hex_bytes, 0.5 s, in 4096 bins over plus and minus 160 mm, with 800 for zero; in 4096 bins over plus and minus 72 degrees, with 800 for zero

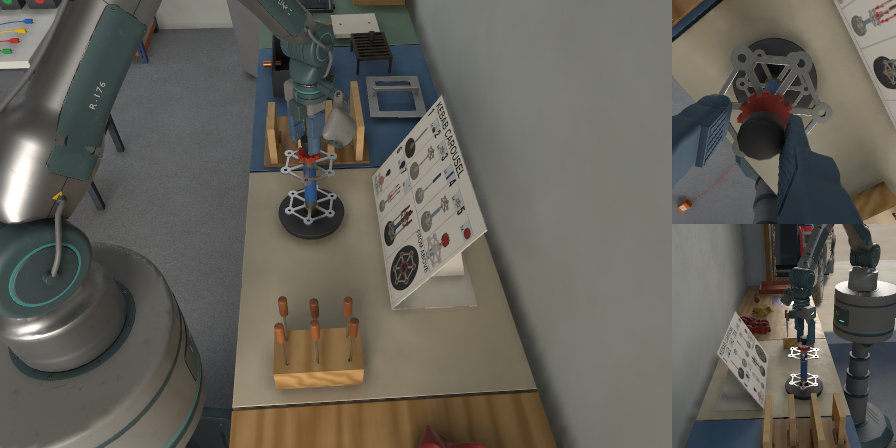R -46 702 835, 1 100 0, 68 -1 -73, 43. Base. Camera 944, 0 75 66, 100 -1 0

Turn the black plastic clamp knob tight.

7FC7FC8038007F8807F51800800800
